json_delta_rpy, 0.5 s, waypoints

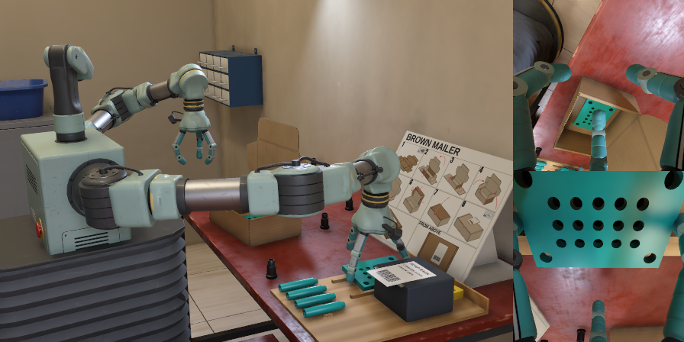R 605 -311 30, 1 11 -99, -81 58 6, 142, tips 0 -87 144, 74 44 144, -74 42 145. L 439 310 170, 0 0 -100, 55 83 0, 67, tips 0 41 144, 36 -20 144, -36 -20 144. Base. Camera -209 -1326 604, 44 86 -26, 88 -47 -3

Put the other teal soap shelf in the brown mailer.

{"right": {"position": {"x": -0.3, "y": 0.6, "z": 4.7}, "rotation": {"roll": 0.4, "pitch": 0.3, "yaw": 0.0}, "grip": 0.84, "thumb": {"thumb_x": 0.0, "thumb_y": 17.2, "thumb_z": 5.4}, "index": {"index_x": -19.0, "index_y": -13.5, "index_z": 6.9}, "middle": {"middle_x": 20.7, "middle_y": -11.5, "middle_z": 6.9}}, "left": {"position": {"x": 0.2, "y": -0.1, "z": -0.1}, "thumb": {"thumb_x": 0.0, "thumb_y": -0.2, "thumb_z": 0.0}, "index": {"index_x": 0.0, "index_y": 0.2, "index_z": 0.1}, "middle": {"middle_x": 0.0, "middle_y": 0.2, "middle_z": 0.1}}}
